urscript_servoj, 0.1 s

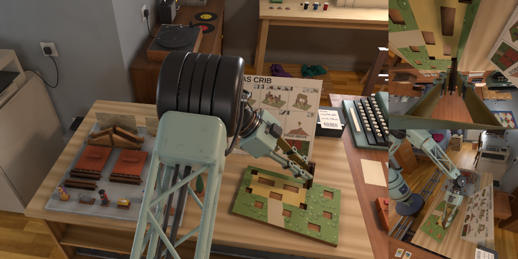R joints 4 52 83 -59 66 138, 900 -320 98, -9 -78 -62, 97 -20 11, 21. Torso joints 17. Base. Camera 184 -89 888, 73 13 -67, 16 -99 -2
servoj([0.0616, 0.9069, 1.4563, -1.0373, 1.1475, 2.4007])
rq_move(225)
set_torso([0.017])
set_base([0.000, 0.000, 0.0000])

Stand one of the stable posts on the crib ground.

servoj([0.0608, 0.9112, 1.4460, -1.0189, 1.1522, 2.3902])
rq_move(255)
set_base([0.000, 0.000, 0.0001])
